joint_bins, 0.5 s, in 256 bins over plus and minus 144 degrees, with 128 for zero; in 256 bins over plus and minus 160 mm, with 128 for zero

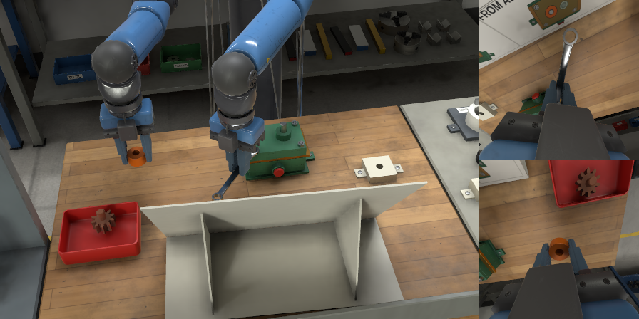R joints 6 24 81 0 -105 -12, 574 -269 107, 0 0 -100, 11 -99 0, 37. L joints -28 42 46 0 -88 -2, 598 -62 87, 0 0 -100, -50 -87 0, 13. Torso joints 818. Base. Camera 1353 -45 839, -72 -1 -70, 2 100 -4

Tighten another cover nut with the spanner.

128 128 128 128 128 128 73 126 127 130 128 127 112 1 128 128 128 128
